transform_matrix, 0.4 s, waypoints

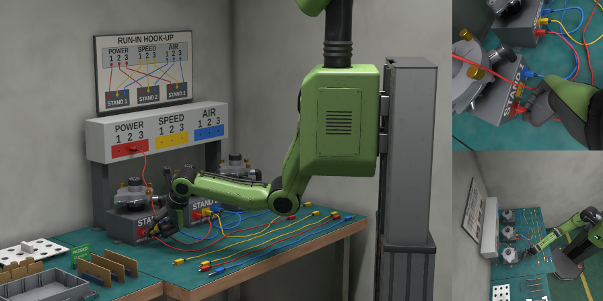R 584 -347 44, 78 13 -61, -37 -69 -62, 0, tips 15 37 123, 16 59 125, 7 45 63, -10 43 56. Base. Camera 72 1637 733, 14 -97 -21, -99 -14 -1
matrix: 0.504 -0.365 0.783 0.584 -0.710 -0.691 0.135 -0.347 0.491 -0.624 -0.608 0.044; gripper: 0.000; thumb: 0.015 0.037 0.123; index: 0.016 0.059 0.125; middle: 0.007 0.045 0.063; ring: -0.010 0.043 0.056
base: 0.000 0.000 0.000

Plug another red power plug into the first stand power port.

matrix: 0.502 -0.362 0.786 0.599 -0.710 -0.691 0.136 -0.349 0.494 -0.626 -0.604 0.052; thumb: 0.021 0.075 0.103; index: 0.024 0.021 0.102; middle: 0.007 0.044 0.063; ring: -0.010 0.041 0.057
